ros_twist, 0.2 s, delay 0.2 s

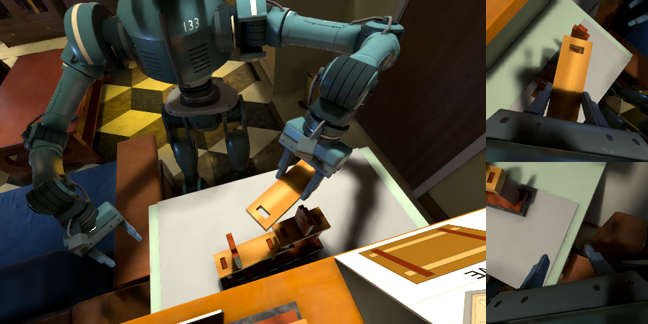R 545 -176 141, 32 31 -90, 71 -71 1, 70. L 499 248 309, 23 -31 -92, -80 -60 0, 55. Base. Camera 710 155 705, -57 -1 -82, 8 99 -7

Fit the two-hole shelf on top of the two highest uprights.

right_twist: {linear: {x: 0.000, y: 0.000, z: 0.000}, angular: {x: 0.00, y: 0.00, z: 0.00}}
right_gripper: {position: 0.070}
left_twist: {linear: {x: -0.004, y: -0.109, z: -0.007}, angular: {x: 0.01, y: 0.00, z: -0.62}}
left_gripper: {position: 0.046}
cmd_vel: {linear: {x: 0.000, y: 0.000}, angular: {z: 0.00}}
